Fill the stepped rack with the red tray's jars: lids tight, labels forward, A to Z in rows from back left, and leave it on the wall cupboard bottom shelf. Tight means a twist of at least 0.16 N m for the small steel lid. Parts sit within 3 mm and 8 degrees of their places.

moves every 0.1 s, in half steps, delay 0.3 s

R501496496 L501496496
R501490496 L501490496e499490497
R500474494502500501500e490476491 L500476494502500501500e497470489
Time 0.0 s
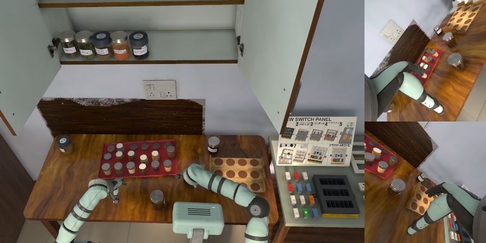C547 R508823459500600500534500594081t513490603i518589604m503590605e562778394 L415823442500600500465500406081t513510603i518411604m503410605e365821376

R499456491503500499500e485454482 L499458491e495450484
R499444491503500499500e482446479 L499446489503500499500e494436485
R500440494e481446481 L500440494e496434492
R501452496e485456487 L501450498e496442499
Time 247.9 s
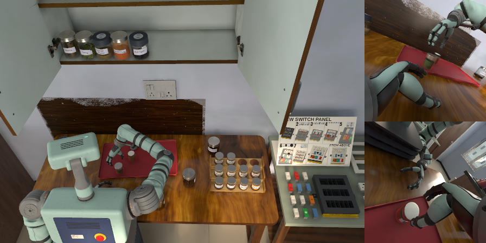C547 R393861516500600500420500440058t513504605i517574605m503575606e467822488 L385882483592534521522500403066t513500604i518422605m504421605e330867380

hold
R501510498
R501526498t500502500i500497500m501497500
R499534497t500504500i500494500m501495500
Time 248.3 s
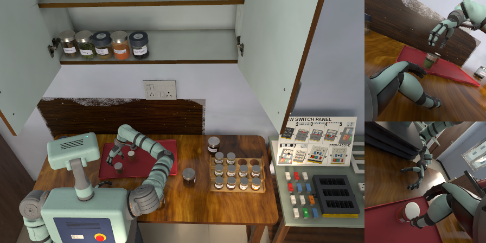C547 R393861516500600500420500440058t513504605i517574605m503575606e467822488 L385882483592534521522500403066t513500604i518422605m504421605e330867380

R499536497502500501500
R501532498t500504500i500495500m500495500
R501524498t500504500i500495500m500495500
R501512496i500495500m500495500
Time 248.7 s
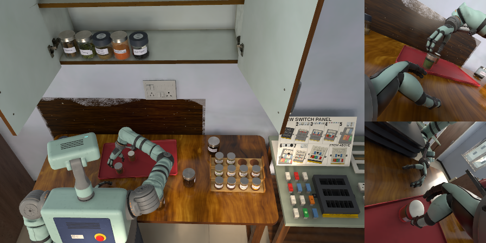C547 R393868516500600500420500440052t513506605i517570605m504571606e466825487 L385882483592534521522500403066t513500604i518422605m504421605e330867380

Rt500504500i500501500m500494500
Rt500499500m500494500
Rt500503500i500498500m500499500
Rt500508499i500493500m500498499
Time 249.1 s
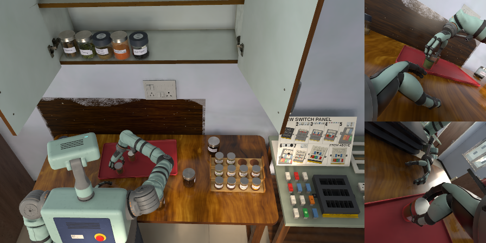C547 R393873515500600500420500440044t513510605i517566605m504566606e466829486 L385882483592534521522500403066t513500604i518422605m504421605e330867380

Rt500514498i500490499m500497498
Ri500493499
Rt500513499i500491499m500494499
R499494497
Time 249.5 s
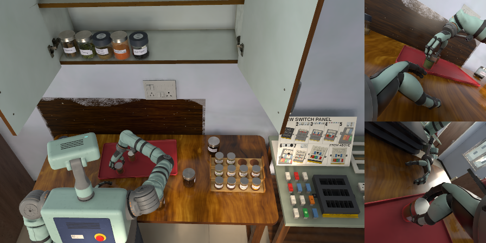C547 R393873515500600500420500440043t513510605i517565605m504565606e466829486 L385882483592534521522500403066t513500604i518422605m504421605e330867380

R499478497500502500500
R500458500500506500500t501514498
R501432498499516502500
R501404498499526502500
R501384498500538500500
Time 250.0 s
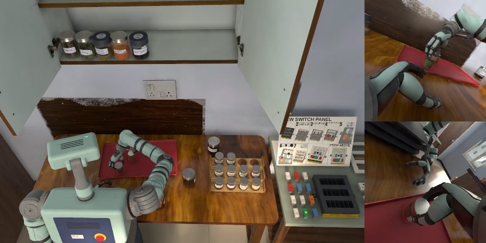C547 R393871515500600500420500441041t513511605i518564606m504564606e466828486 L385882483592534521522500403066t513500604i518422605m504421605e330867380

R505376497500546500500
R528384497500548500500
R559404499497550501500
R593446499497550501500
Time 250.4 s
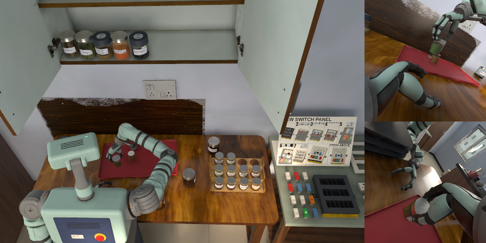C547 R393852516500600500409500458041t513511605i518564606m504564606e473818488 L385882483592534521522500403066t513500604i518422605m504421605e330867380

R619482497500550500500
R632496497498550499500
R631498499498550499500
R629500498498550499500
